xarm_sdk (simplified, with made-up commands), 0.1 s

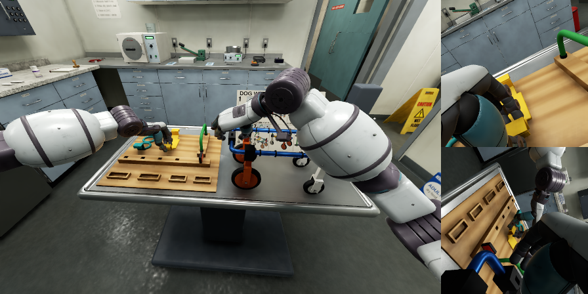R 757 -11 203, 57 0 -82, 3 100 2, 46, tips 21 25 154, 29 91 154, 6 91 154. L 887 300 54, 12 -14 -98, -99 0 -13, 22, tips 22 -37 153, 34 -79 154, 9 -79 154. Base. Head 3 36. Camera 263 5 510, 81 4 -59, 5 -100 0
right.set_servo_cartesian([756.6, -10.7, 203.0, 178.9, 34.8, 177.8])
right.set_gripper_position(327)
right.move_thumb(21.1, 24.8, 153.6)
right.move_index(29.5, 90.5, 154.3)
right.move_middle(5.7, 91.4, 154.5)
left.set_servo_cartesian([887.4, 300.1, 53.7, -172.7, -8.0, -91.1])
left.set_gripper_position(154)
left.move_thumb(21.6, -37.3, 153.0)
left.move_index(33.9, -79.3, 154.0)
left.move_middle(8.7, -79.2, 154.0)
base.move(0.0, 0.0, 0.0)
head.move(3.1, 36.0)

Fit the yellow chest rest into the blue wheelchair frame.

right.set_servo_cartesian([731.5, -25.0, 234.8, 177.6, 34.7, 177.1])
right.set_gripper_position(328)
right.move_thumb(20.9, 24.9, 153.6)
right.move_index(29.4, 90.4, 154.2)
right.move_middle(5.8, 91.3, 154.5)
left.set_servo_cartesian([887.0, 300.1, 54.3, -172.7, -8.0, -91.1])
left.set_gripper_position(49)
left.move_thumb(22.5, -47.6, 150.6)
left.move_index(33.0, -74.3, 153.0)
left.move_middle(8.4, -74.6, 152.3)
base.move(-0.1, 0.0, 0.0)
head.move(2.9, 36.1)
